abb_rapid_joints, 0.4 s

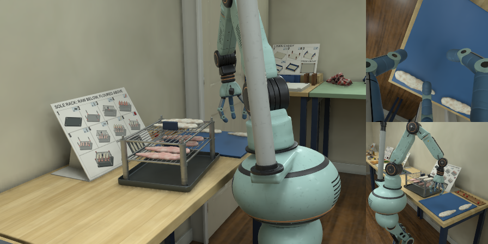R joints 51 16 120 -2 48 -47, 206 -310 132, -17 3 -98, 98 -5 -17, 71, tips 0 -44 146, 37 22 146, -38 21 145. Torso joints 286. Base. Camera -391 1195 495, 48 -85 -23, -88 -48 -4
MoveAbsJ [50.9,15.8,119.6,-1.5,47.6,-46.9], vmax, fine, tool0;
g_MoveTo 70.7;
Set_thumb [0.0,-43.5,145.7];
Set_index [37.5,21.6,145.6];
Set_middle [-37.6,21.5,145.2];
Set_torso [286.0];
Set_base [0.0,0.0,0.0];

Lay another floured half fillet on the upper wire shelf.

MoveAbsJ [60.6,29.6,108.1,-1.3,45.6,-48.7], vmax, fine, tool0;
g_MoveTo 70.5;
Set_thumb [0.0,-43.3,145.7];
Set_index [37.5,21.5,145.6];
Set_middle [-37.5,21.4,145.3];
Set_base [0.1,-0.1,0.0];
